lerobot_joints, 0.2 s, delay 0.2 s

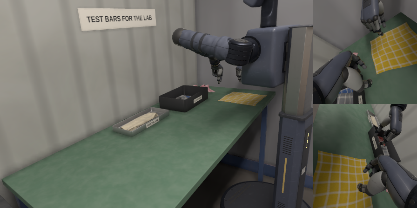R joints 58 95 -74 123 114 -49 -56, 359 -322 136, 0 0 -100, 34 94 0, 21, tips 15 22 124, 15 71 125, 6 44 74, -10 40 66, -21 39 60. L joints 105 8 -115 107 68 -34 49, 423 -133 160, 1 -2 -100, -40 91 -2, 20, tips 15 -22 124, 15 -71 125, 6 -43 74, -10 -40 66, -21 -39 59. Torso joints 725. Base. Camera -492 1146 530, 75 -58 -31, -63 -77 -9
{"right_j1.pos": 58.0, "right_j2.pos": 94.6, "right_j3.pos": -74.4, "right_j4.pos": 122.8, "right_j5.pos": 114.0, "right_j6.pos": -49.4, "right_j7.pos": -55.7, "right_grip.pos": 22, "right_thumb_x.pos": 14.6, "right_thumb_y.pos": 21.7, "right_thumb_z.pos": 124.5, "right_index_x.pos": 15.4, "right_index_y.pos": 71.2, "right_index_z.pos": 125.4, "right_middle_x.pos": 6.3, "right_middle_y.pos": 43.6, "right_middle_z.pos": 73.7, "right_ring_x.pos": -9.9, "right_ring_y.pos": 40.4, "right_ring_z.pos": 66.1, "right_little_x.pos": -21.4, "right_little_y.pos": 38.9, "right_little_z.pos": 59.6, "left_j1.pos": 105.3, "left_j2.pos": 8.1, "left_j3.pos": -114.8, "left_j4.pos": 106.9, "left_j5.pos": 68.1, "left_j6.pos": -33.6, "left_j7.pos": 48.6, "left_grip.pos": 21, "left_thumb_x.pos": 15.1, "left_thumb_y.pos": -22.2, "left_thumb_z.pos": 124.4, "left_index_x.pos": 15.3, "left_index_y.pos": -71.2, "left_index_z.pos": 125.3, "left_middle_x.pos": 6.4, "left_middle_y.pos": -43.3, "left_middle_z.pos": 74.1, "left_ring_x.pos": -9.6, "left_ring_y.pos": -40.3, "left_ring_z.pos": 66.0, "left_little_x.pos": -21.2, "left_little_y.pos": -39.2, "left_little_z.pos": 59.5, "t1.pos": 724.5, "forward.pos": 0.0, "left.pos": 0.0, "turn_left.pos": 0.0}

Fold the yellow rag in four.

{"right_j1.pos": 56.1, "right_j2.pos": 97.9, "right_j3.pos": -77.4, "right_j4.pos": 120.0, "right_j5.pos": 120.7, "right_j6.pos": -51.6, "right_j7.pos": -71.9, "right_grip.pos": 22, "right_thumb_x.pos": 14.9, "right_thumb_y.pos": 21.6, "right_thumb_z.pos": 123.7, "right_index_x.pos": 15.3, "right_index_y.pos": 70.9, "right_index_z.pos": 125.4, "right_middle_x.pos": 6.3, "right_middle_y.pos": 43.7, "right_middle_z.pos": 74.0, "right_ring_x.pos": -9.9, "right_ring_y.pos": 40.4, "right_ring_z.pos": 66.2, "right_little_x.pos": -21.1, "right_little_y.pos": 38.8, "right_little_z.pos": 59.0, "left_j1.pos": 99.9, "left_j2.pos": 2.3, "left_j3.pos": -112.6, "left_j4.pos": 110.5, "left_j5.pos": 56.3, "left_j6.pos": -41.0, "left_j7.pos": 61.0, "left_grip.pos": 20, "left_thumb_x.pos": 15.3, "left_thumb_y.pos": -22.1, "left_thumb_z.pos": 124.4, "left_index_x.pos": 15.3, "left_index_y.pos": -71.3, "left_index_z.pos": 125.3, "left_middle_x.pos": 6.3, "left_middle_y.pos": -43.5, "left_middle_z.pos": 73.8, "left_ring_x.pos": -9.7, "left_ring_y.pos": -40.3, "left_ring_z.pos": 66.1, "left_little_x.pos": -21.0, "left_little_y.pos": -39.2, "left_little_z.pos": 59.5, "t1.pos": 724.5, "forward.pos": 0.0, "left.pos": 0.0, "turn_left.pos": 0.0}
